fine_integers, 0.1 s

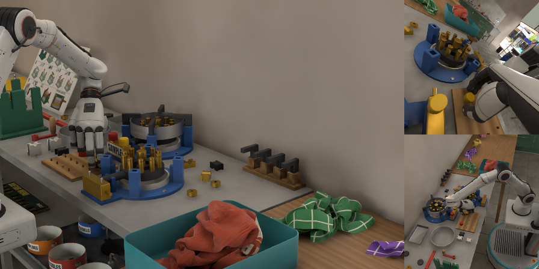R 530 137 835, -3 -3 -100, -65 -76 4, 43, tips 21 35 177, 34 99 178, 9 99 178, -14 57 94, -30 55 84. Base. Camera -455 -1437 1513, 64 70 -31, 74 -68 -1
52960,13713,83456,29107,-10745,-196,4311,2130,3451,17657,3388,9862,17837,929,9921,17837,-1433,5699,9388,-3001,5495,8433,0,0,0

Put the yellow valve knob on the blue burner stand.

52894,13713,83326,29071,-10730,-248,2455,2129,4456,17658,3388,8678,17838,928,8787,17838,-1447,5718,9335,-3011,5514,8388,-1,-3,0
